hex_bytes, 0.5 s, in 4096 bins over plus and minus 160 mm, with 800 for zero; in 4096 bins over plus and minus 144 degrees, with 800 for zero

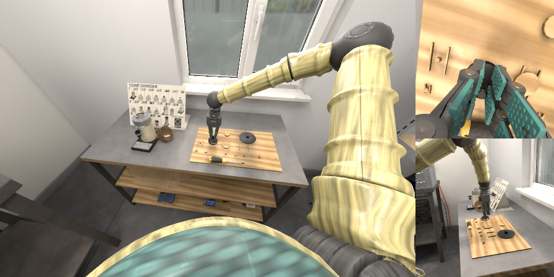R 35 574 621, -1 100 1, 99 1 -14, 13. Camera 666, 0 70 71, 100 0 0

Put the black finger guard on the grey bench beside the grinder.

80D6DB6FA800800800EA5
